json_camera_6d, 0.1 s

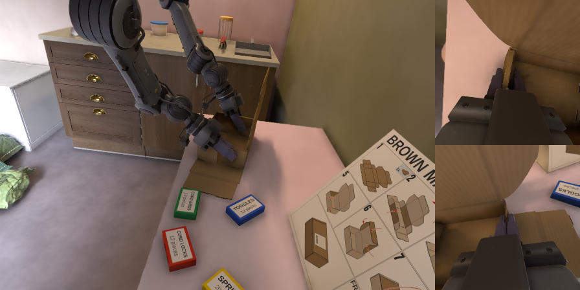R 45 28 779, 76 63 18, -22 50 -84, 6. L 92 -71 969, 46 82 32, -22 46 -86, 25. Base. Camera 474, 10 -85 -52
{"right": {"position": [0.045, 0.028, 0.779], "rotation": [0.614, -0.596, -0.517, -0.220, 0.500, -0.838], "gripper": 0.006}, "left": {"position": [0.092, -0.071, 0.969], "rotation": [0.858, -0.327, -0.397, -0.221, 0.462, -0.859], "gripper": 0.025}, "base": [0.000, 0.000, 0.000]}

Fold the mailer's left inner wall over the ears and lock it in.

{"right": {"position": [0.045, 0.033, 0.783], "rotation": [0.613, -0.602, -0.511, -0.210, 0.500, -0.840], "gripper": 0.000}, "left": {"position": [0.091, -0.071, 0.980], "rotation": [0.861, -0.316, -0.398, -0.208, 0.496, -0.843], "gripper": 0.015}, "base": [0.000, 0.000, 0.001]}
